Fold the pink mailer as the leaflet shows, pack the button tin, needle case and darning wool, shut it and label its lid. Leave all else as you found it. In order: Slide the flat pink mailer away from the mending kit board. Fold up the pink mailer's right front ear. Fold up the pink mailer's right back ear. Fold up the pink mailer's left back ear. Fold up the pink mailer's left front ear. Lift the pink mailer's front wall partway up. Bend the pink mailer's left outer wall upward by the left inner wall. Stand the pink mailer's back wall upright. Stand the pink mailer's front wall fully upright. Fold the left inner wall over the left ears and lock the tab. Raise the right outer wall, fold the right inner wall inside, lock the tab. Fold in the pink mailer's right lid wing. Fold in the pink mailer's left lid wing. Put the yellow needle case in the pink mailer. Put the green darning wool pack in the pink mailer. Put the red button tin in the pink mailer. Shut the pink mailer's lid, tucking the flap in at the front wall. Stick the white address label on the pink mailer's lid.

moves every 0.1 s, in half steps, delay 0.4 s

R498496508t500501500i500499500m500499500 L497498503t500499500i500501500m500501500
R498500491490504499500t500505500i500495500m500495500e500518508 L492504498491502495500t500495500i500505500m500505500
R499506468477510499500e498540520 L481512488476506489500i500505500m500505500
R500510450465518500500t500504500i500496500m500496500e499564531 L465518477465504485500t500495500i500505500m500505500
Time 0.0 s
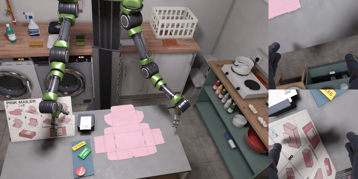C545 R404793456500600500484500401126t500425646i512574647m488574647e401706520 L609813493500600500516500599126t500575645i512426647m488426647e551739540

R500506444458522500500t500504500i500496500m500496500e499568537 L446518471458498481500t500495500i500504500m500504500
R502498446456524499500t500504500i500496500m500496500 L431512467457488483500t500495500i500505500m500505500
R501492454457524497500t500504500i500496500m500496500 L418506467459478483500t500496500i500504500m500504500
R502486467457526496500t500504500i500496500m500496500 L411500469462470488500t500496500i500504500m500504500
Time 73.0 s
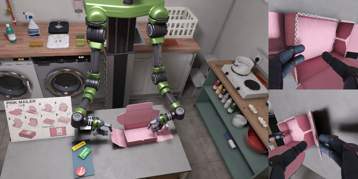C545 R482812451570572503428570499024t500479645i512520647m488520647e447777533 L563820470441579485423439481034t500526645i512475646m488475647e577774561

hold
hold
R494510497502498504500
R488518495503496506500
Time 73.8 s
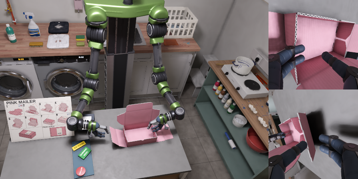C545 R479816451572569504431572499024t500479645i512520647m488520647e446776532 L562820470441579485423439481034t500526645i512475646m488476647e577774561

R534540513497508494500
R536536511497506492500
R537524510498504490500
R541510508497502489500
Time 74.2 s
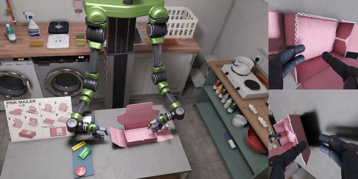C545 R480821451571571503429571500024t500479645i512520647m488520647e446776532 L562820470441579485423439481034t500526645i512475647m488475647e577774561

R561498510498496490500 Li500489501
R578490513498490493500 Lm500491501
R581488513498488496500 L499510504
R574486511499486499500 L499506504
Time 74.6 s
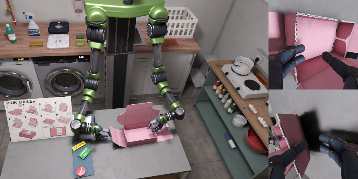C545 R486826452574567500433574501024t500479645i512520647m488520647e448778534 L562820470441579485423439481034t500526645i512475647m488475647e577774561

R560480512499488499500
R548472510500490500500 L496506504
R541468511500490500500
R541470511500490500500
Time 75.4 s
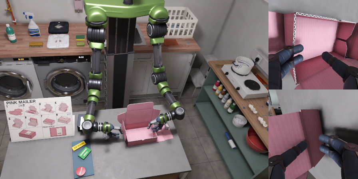C545 R506820456576565509436576492023t500480645i512520647m488520647e454778534 L562820470441579485423439481037t500526645i512472647m488472647e576774561

R526528508498496514500 Lm500497501
R521532506495496523500t500496501 Li500497501
R516528506493496534500 Li500497501
R514522508492498541500 Li500497501m500497501
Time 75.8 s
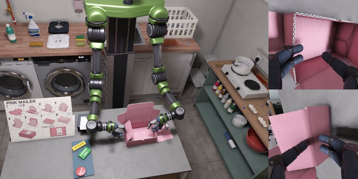C545 R512820457574566512435575489022t500481645i512520647m488520647e456777533 L562820470441579485423439481036t500526645i512472647m488473647e576774561

R512516508490498546500 Li500497501
R512512508489500550500 Li500497501
R510512507488500551500t500501500 Li500497501
R509512508488502551500t500502500 Li500497501
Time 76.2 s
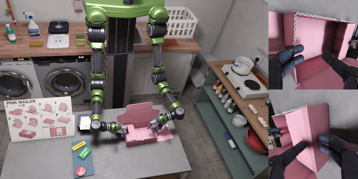C545 R514824458562577512424563485026t500477646i512520647m488520647e458778534 L562820470441579485423439481035t500526645i512473647m488474647e576774561

R507518510486502550500t500503500
R506524511486502547500
R503536511489500539500t500504500 Li500497500
R500542511490500529500t500504499
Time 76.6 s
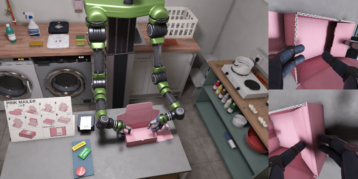C545 R516826459538592507410539482027t500476646i512520647m488520647e461779537 L562820470441579485423439481034t500526645i512474647m488475647e576774561

R497534509t500504499 L497506503
R496520504t500504499
Rm500499499
Lm500494502
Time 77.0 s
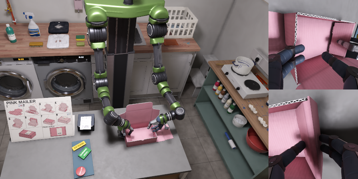C545 R517831460516599500403516480026t500477646i512520647m488521647e464779539 L563820470440579485423439481034t500526645i512475647m488476647e576774561

Rt500503499 Li500497501
Lm500494501
hold
hold
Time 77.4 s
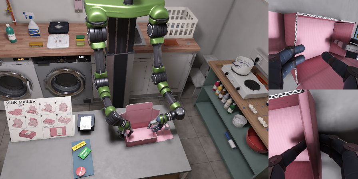C545 R516833461513599498403513480024t500479646i512520647m488520646e464780540 L563820470440579485423439481034t500526645i512475647m488476647e576774561

Rt500501500i500494500m500496501 Lm500494501
R496502502t500499500
R496504502501500501500i500494499m500501500 Li500497500
R496504502t500507498i500496498m500496498
R496504502t500519493i500489495m500488495
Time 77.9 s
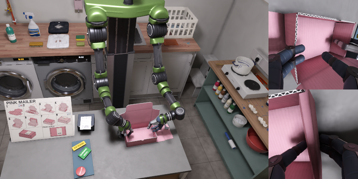C545 R516833461513599498403513480023t500480645i512520647m488520646e464780540 L563820470440579485423439481034t500526645i512475647m488475647e576774561

R493504502t500529486i500482492m500480492
Rt500530485i500480491m500480492 Li500497501
R490504502 Lm500493500
hold
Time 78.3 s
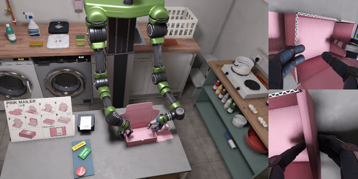C545 R516833461513599499403512480021t500478645i512516647m488518646e464779540 L562820470440579485423439481034t500526645i512475646m488475647e576774561

R493504502
Rm500481492 Lm500494501
hold
hold
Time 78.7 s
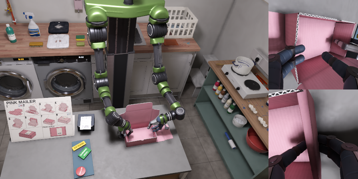C545 R515834461513599499403512480018t500481644i512515646m488516646e464780540 L563820470440579485424438481034t500526645i512475646m488475647e577774561

Lm500495502
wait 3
R494504500503500494500 Li500496501m500495501
R493502502505500486500
R492502500506500479500
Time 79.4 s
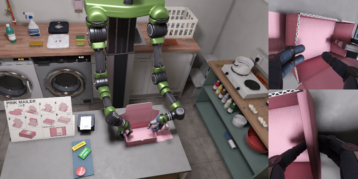C545 R515834461513599499403512480018t500481644i512515646m488516646e464780540 L563820470440579485423439481034t500526645i512475647m488475647e576774561

R492502500506502476500
R492500500506502476500
R494498500506500476500
R496496502506500476500t500525487i500484494
R497496500505500477500 Lm500496501
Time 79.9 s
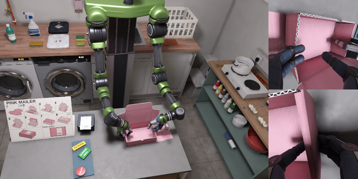C545 R515834461520598501404520480016t500481644i512514645m488515645e462780540 L563820470440579485423439481034t500526645i512475647m488475647e576774561

R497496500502500483500t500520490i500485494m500484493
hold
Rt500521489
hold
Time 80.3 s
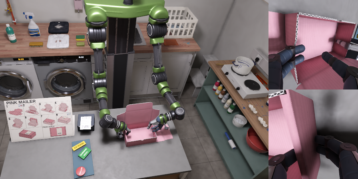C545 R514834461533594504407533482005t500488642i512510644m488511644e461780539 L562820470441579485423439481034t500526645i512475647m488475647e576774561

hold
hold
R503498503498500511500
R506500503494500524500
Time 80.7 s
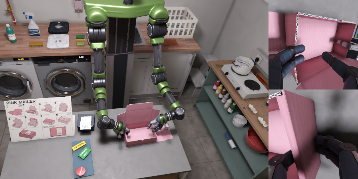C545 R514834461538592505409538482006t500488643i512510644m488511644e460780539 L562820470441579485423439481034t500526645i512475647m488475647e576774561

R506500503493500534500 Lm500496500
R506502503490500537500
R506500503490502537500
R506500503490502534500t500520489i500483493m500483493 Li500495501
R504498501494500524500 Lm500496501
hold
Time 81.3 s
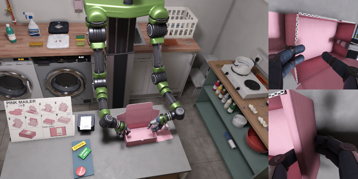C545 R514834461525597502405525481004t500489643i512510644m488511644e462780540 L562820470441579485423439481034t500526645i512475647m488475647e576774561

Rt500518490i500482492m500481491
hold
hold
Rt500514493i500487494m500486494
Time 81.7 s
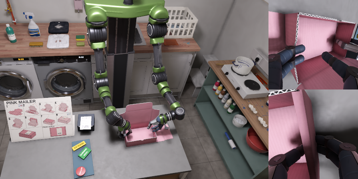C545 R514834461507600498402506480004t500491642i512511645m488512644e465779540 L562820470441579485423439481034t500526645i512476647m488475646e576774561

Rt500510496i500489496m500489496 Li500494501
Rt500508497i500491496m500490496
Rt500506498i500492497m500490496
Rt500505499i500493498m500491497
Rt500504499m500492497 Lm500497502
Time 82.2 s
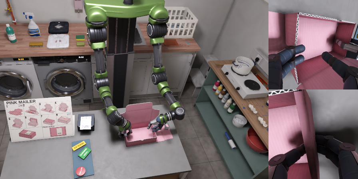C545 R514834461506600497402505480004t500490642i512511645m488512645e465779540 L562820470441579485423439481034t500526645i512475647m488475646e576774561

Ri500494498m500493497
Rt500504499
Ri500495498
Rt500503499m500494498
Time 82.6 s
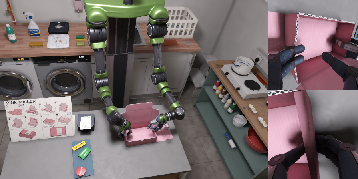C545 R514834461506600497402505480005t500489643i512511646m488512645e465779540 L562820470441579485423439481034t500526645i512475647m488475647e576774561

Rt500505499i500494498m500492498 Lm500496500
hold
Rt500503499i500496499m500495498 Li500495502
Rt500500499i500499499m500499499
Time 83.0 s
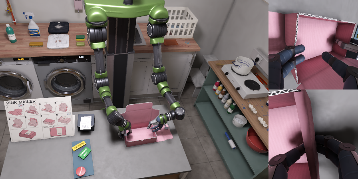C545 R514834461506600497402505480006t500489643i512511646m488512645e465779540 L562820470441579485423439481034t500526645i512475647m488475647e576774561

Rt500499500i500501500m500501500
Rt500497500i500502500m500503500
Rt500496500i500504500m500504500
Rt500493500i500508500m500507500
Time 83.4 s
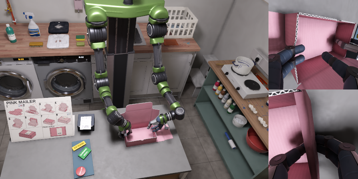C545 R514834461506600497402505480006t500489644i512511646m488512646e465779540 L562820470441579485423439481034t500526645i512475647m488475647e576774561

Rt500484501i500517500m500515500 Li500494500m500495500
R499500501t500485502m500513501
Rm500510501
Rt500495501
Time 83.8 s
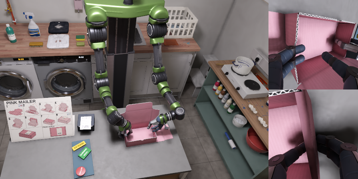C545 R515834461506600497402505480015t500484644i512516646m488517646e465779540 L562820470441579485423439481033t500526645i512475647m488476647e576774561

hold
Lm500495501
Rt500499500
hold
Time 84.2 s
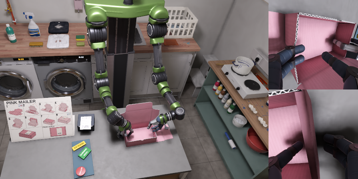C545 R514834461506600497402505480043t500470645i512530646m488530647e465779540 L562820470441579485423439481034t500526645i512475646m488475646e576774561

Lm500495502
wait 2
R501458496501500501500
R503422491504502504500
R502414489
R501434493504502501500 Li500496501m500496501
R501454496
R503464497504500498500
